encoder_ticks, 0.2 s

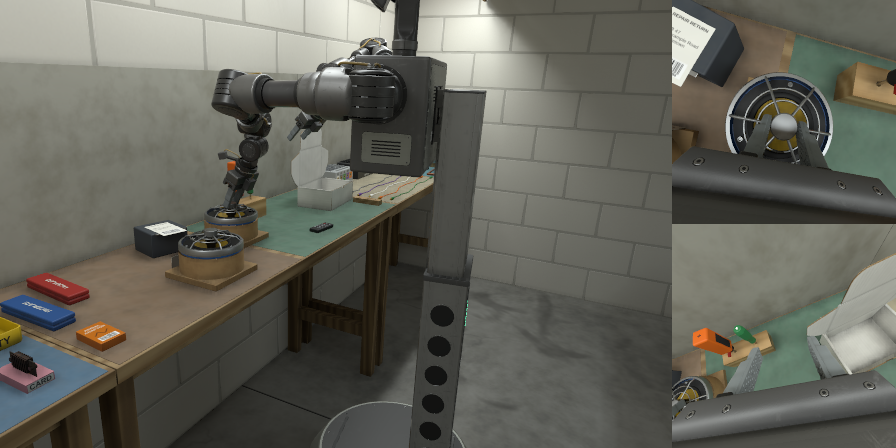R joints 127 56 -133 136 -72 -39 5, 512 -422 312, 67 -24 -70, -34 -94 0, 64. L joints 90 -9 -114 76 -60 -21 -14, 593 -62 131, 45 -8 -89, -17 -99 1, 35. Torso joints 869. Base. Camera -191 1304 531, 29 -91 -29, -95 -31 3
3494,2684,538,3594,1231,1607,2102,64,3072,1948,750,2918,1368,1812,1887,35,869,0,0,2048

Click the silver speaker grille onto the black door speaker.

3493,2684,538,3593,1233,1607,2100,64,3071,1948,749,2916,1369,1811,1886,51,869,0,0,2048
